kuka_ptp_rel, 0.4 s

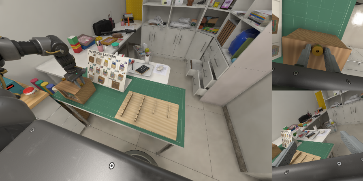R joints -39 57 65 132 -38 16 -88, 413 -439 383, 83 56 -7, 54 -83 -15, 110. L joints 122 66 -138 93 -71 12 -160, 452 566 158, 0 -1 -100, -100 7 0, 33. Torso joints 706. Base. Head 18 49. Camera 124 24 644, 62 20 -76, 31 -95 0

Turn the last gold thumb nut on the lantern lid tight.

L: PTP_REL {A1 -0.39, A2 -0.13, A3 0.68, A4 0.10, A5 -0.59, A6 -0.39, A7 5.60}
SET_base({forward 0.0, left 0.0, turn_left 0.04})
